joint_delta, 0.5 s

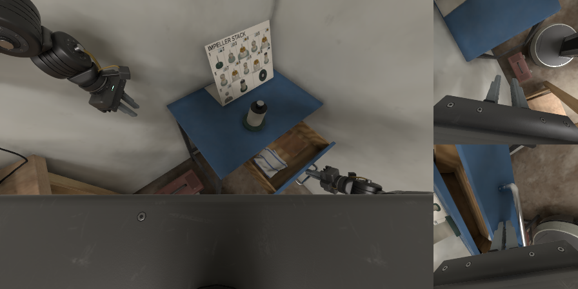R joints 39 81 -115 105 25 2 -34, 329 -449 749, 57 42 -70, -57 -41 -71, 4. L joints 117 54 -111 127 -67 9 -110, 458 287 1053, 15 -21 -97, -99 6 -16, 22. Torso joints 764. Base. Head 0 62. Camera 114 0 1441, 47 0 -88, 0 -100 0

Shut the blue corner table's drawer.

R543453539510427437526503 L500500500499500500499500 B500500500
